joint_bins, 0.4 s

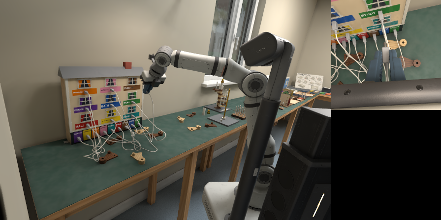R joints -73 12 73 -27 69 48, 318 532 1038, 53 29 -80, 48 -87 0, 11. Torso joints 194. Base. Camera -578 539 1246, 94 -12 -32, -9 -99 9

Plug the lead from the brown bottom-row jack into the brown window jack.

147 145 112 141 102 90 0 128 128 128 128
